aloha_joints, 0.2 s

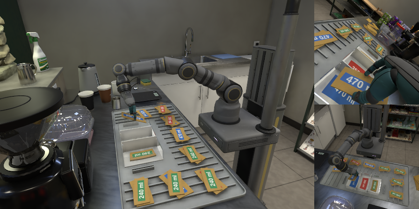R joints 4 53 -10 43 43 98 -99, 559 25 105, -12 -1 -99, -1 100 -1, 28, tips 13 12 105, 13 67 105, 5 38 52. Torso joints 497. Base. Camera 632 835 509, -20 -89 -40, -97 24 -3
[0.075, 0.927, -0.179, 0.751, 0.750, 1.709, -1.724, 0.35, 0.013, 0.012, 0.105, 0.013, 0.067, 0.105, 0.005, 0.038, 0.052, 0.497, 0.000, 0.000, 0.000]

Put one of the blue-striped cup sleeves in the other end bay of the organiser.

[0.068, 0.899, -0.179, 0.890, 0.742, 1.625, -1.794, 0.16, 0.013, 0.021, 0.104, 0.014, 0.057, 0.104, 0.005, 0.038, 0.053, 0.497, 0.000, 0.000, 0.000]
